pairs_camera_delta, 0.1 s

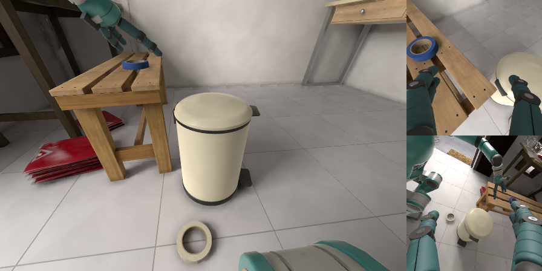R 207 -315 147, -83 48 29, -31 -82 48, 126, tips 0 -75 146, 12 74 147, -12 74 147. L -188 -251 431, 31 18 93, 87 35 -36, 126, tips 0 74 146, 12 -72 146, -12 -72 147. Camera 560, 0 -83 -56

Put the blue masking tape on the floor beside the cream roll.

R: position x=+0 y=+0 z=+0 | L: position x=-22 y=-34 z=+34 rotation rx=+1.5 ry=-4.4 rz=-4.2 thumb thumb_x=+0 thumb_y=+0 thumb_z=+0 index index_x=+0 index_y=+0 index_z=+0 middle middle_x=+0 middle_y=+0 middle_z=+0
